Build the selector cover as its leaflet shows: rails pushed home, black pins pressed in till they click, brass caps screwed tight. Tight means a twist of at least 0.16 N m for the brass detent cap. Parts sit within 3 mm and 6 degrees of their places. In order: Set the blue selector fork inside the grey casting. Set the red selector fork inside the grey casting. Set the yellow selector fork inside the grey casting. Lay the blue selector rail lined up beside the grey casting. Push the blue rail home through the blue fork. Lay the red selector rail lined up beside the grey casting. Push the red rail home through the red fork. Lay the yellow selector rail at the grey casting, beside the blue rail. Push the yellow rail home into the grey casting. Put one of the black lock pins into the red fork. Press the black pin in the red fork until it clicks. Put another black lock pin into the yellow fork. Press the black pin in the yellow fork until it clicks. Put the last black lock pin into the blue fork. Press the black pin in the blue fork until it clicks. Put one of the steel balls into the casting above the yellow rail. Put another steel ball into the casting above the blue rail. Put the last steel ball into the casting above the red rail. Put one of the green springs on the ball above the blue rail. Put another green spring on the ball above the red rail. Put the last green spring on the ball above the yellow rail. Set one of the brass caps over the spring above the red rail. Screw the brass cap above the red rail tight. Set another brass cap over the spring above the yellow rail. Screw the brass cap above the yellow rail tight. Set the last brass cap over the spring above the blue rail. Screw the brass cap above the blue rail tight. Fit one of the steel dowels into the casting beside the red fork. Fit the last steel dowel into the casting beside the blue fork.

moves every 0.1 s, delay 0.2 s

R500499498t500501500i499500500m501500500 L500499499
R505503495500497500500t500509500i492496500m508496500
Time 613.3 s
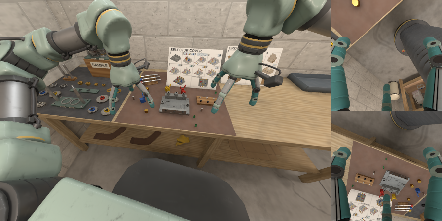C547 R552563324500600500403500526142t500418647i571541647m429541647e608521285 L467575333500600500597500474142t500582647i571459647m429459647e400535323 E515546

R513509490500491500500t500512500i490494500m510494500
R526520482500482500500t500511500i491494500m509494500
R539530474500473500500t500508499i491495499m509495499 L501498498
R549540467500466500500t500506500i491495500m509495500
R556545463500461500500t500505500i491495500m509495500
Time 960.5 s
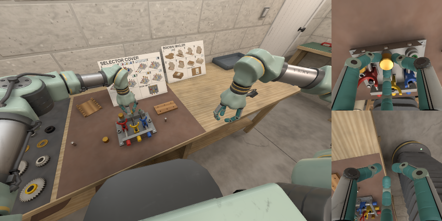C547 R565599333500600500473500404024t500480647i517510647m483510647e626545297 L448623362500600500572500569022t500519646i517491646m483491646e408548305 E488546

L499497498500528500500
L499497498500528500500
L498497498500528500500
L498497498500528500500
L498497498500528500500
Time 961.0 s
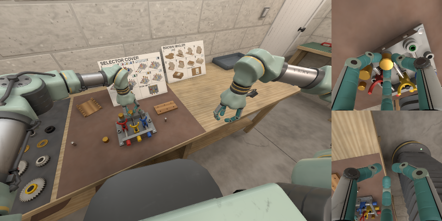C547 R565599333500600500473500404024t500480647i517510647m483510647e626545297 L448623362500600500592500540022t500519646i517490646m483491646e408547305 E488546

L498497497500527500500i473520479m532513478
L498497497500522500500
L498497498500516500500
L498497498500512500500i475524479m533510478
L498497498500510500500m534509479
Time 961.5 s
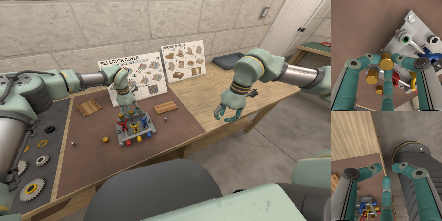C547 R565599333500600500473500404024t500480647i517510647m483510647e626545297 L448623362500600500600500499022t500519646i515487646m482494646e408546305 E488546

L498497498500510500500
L498497499500510500500i476526479m534507479
L498497499500510500500
L499497499500509500500i476528479m534505479
L499499498500499500500
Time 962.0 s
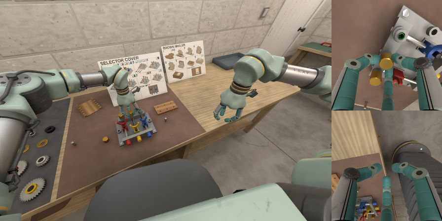C547 R565599333500600500473500404024t500480647i517510647m483510647e626545298 L448623362500600500599500484022t500519646i515486646m483495646e408546305 E488546

Li477529478m534504479
hold
hold
hold
Lt500482491i478522483m526507485
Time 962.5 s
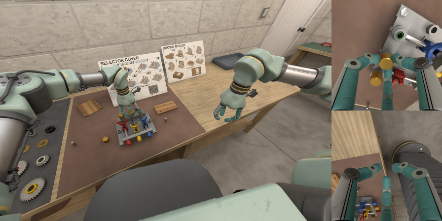C547 R565599333500600500473500404024t500480647i517510647m483510647e626545298 L448623362500600500598500482022t500519646i516487646m483494646e408546305 E488546

Lt500494497i493508496m509502496
Lt500501500i501500500m500499500
Lt500502500i502499500m499498500
Lt500503500i503499500m498498500
Lt500503500i503499500m497497500
Lt500505500i505500500m495495500
Lt500503500m496495500
Lt500502500i503501500
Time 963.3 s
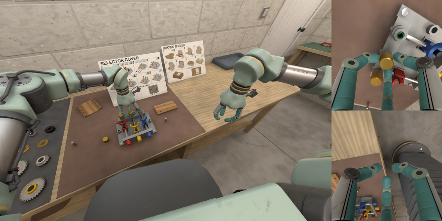C547 R565599333500600500473500404024t500480647i517510647m483510647e626545298 L448623362500600500598500482030t500523646i519485647m480492646e408546305 E488546

hold
L500496499i501501500m500499501
L500486499
L499475499500497500500t500503500i502499500m499498500
L499466498500484500500i502499500
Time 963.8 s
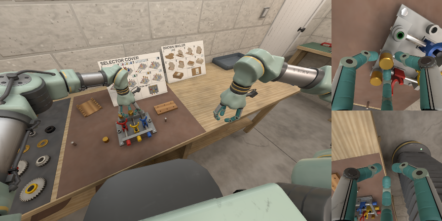C547 R565599333500600500473500404024t500480647i517510647m483510647e626545298 L448623362500600500598500482037t500526646i523486647m476487647e409546305 E488546

L497465496500468500500
L493474489500454500500
L487485483501446500500
L482496477500443500500
L479500475500442500500
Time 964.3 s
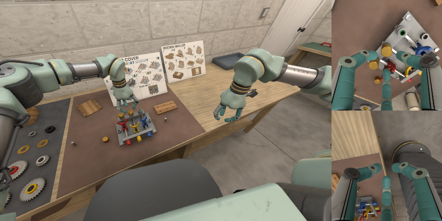C547 R565599333500600500473500404024t500480647i517510647m483510647e626545298 L447613361500600500600500509042t500529646i525485647m475486646e407540304 E488546

L478502473500442500500
L479503472500442500500
L479503472500442500500
L479503472500442500500
L478503473500442500500
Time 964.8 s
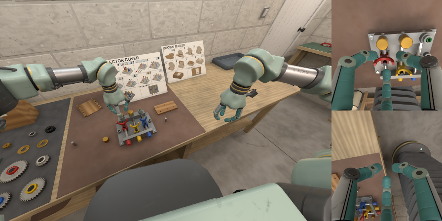C547 R565599333500600500473500404024t500480647i517510647m483510647e626545298 L439613351500600500556500583042t500529646i525485647m475485646e396540297 E488546

L479504473500442500500
L479504473500442500500
L479504473500442500500
L479503472500442500500
L478503472499442500500
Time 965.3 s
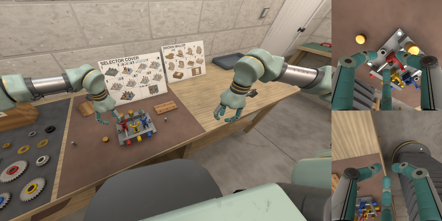C547 R565599333500600500473500404024t500480647i517510647m483510647e626545298 L431614342500600500488500599042t500529646i525485647m475485646e385543289 E488546

L479504474499442500500
L481506476500442500500
L484510479500442500500
L487514482500442500500
L490518486500443500500
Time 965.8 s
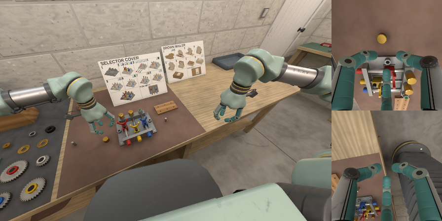C547 R565599333500600500473500404024t500480647i517510647m483510647e626545298 L422617330500600500415500553042t500529646i525485647m475485646e375548280 E488546

L492521490500445500500
L495521493500452500500
L497518496500462500500
L499511498500476500500
hold
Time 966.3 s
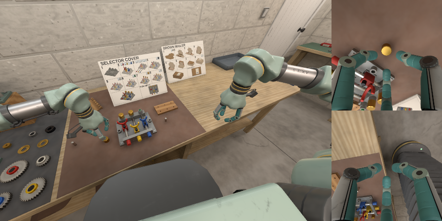C547 R565599333500600500473500404024t500480647i517510647m483510647e626545298 L419624326500600500402500481042t500529646i525485647m475485646e371557275 E488546

hold
L500499499500499500500
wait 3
L500499499
hold
hold
L500507499
L501514499
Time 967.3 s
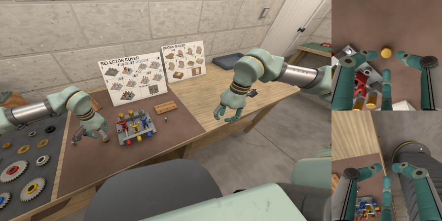C547 R565599333500600500473500404024t500480647i517510647m483510647e626545298 L419627326500600500406500466042t500529646i525485647m475485646e371560275 E488546

L501521499
L500522499
L500520499
L500516499
L500510499
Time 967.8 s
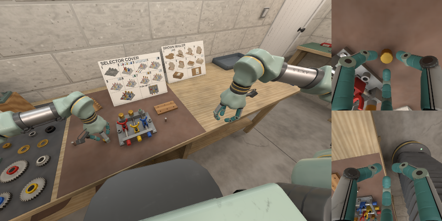C547 R565599333500600500473500404024t500480647i517510647m483510647e626545298 L419633326500600500406500466042t500529646i525485647m475485646e371563275 E488546

hold
hold
Lt500497500i496502500m503502500
Lt500496500i496503500
Li496503500m504502501
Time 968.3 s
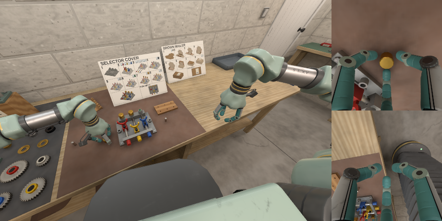C547 R565599333500600500473500404024t500480647i517510647m483510647e626545298 L419637326500600500406500466042t500529646i525485647m475485646e372566275 E488546

Lt500496501i495503500m504502501
Lt500496501i495503500m504503500
Lt500496501i495503500m505503500
Lt500494500i500500499m505503500
Lt500499499m505503499
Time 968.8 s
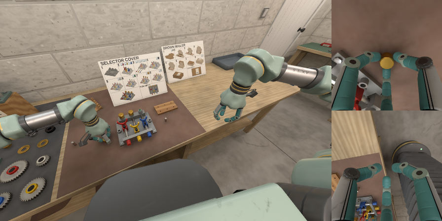C547 R565599333500600500473500404024t500480647i517510647m483510647e626545298 L419637326500600500406500466028t500523647i519489647m481489647e372566275 E488546

Lt500494497i492504497m506504497
Lt500487494i481511491m515509491
Lt500483492i478513488m519511488
Li480512489
hold
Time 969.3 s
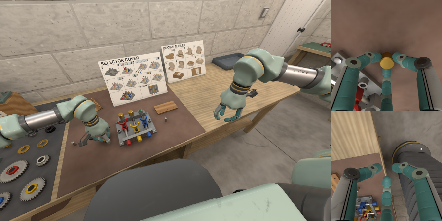C547 R565599333500600500473500404024t500480647i517510647m483510647e626545298 L419637326500600500406500466023t500521647i517490646m484491647e372566275 E488546

Lt500484493
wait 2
L500487499500499500500
L500474499500497500500
L501454500500493500500
L504442503500489500500
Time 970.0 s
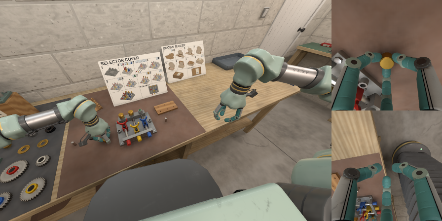C547 R565599333500600500473500404024t500480647i517510647m483510647e626545298 L419636326500600500406500466023t500520646i517490646m484490646e372565275 E488546

L517443516500485500500t500482492i477513487m520512487
L531453530500482500500t500480490i475514485m523514485
L544469545500481500500t500478489i473516483m525515483e543485550
L551482553500481500500e553490554
L555491556500482500500
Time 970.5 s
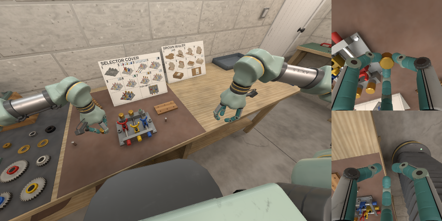C547 R565599333500600500473500404024t500480647i517510647m483510647e627545298 L423617330500600500412500452023t500520646i517490646m484491646e374556280 E488546

L556495556500483500500
L556495556501483500500
L555495555501483500500
L550499550501483500500
L543505542501485500500
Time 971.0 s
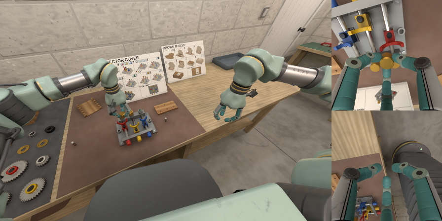C547 R565599333500600500473500404024t500480647i517510647m483510647e626545298 L444613352500600499427499431022t500520646i517490646m484491646e397553300 E488546

L528513528501489500500
L514519514
L503516504501497500500
L499509499
hold
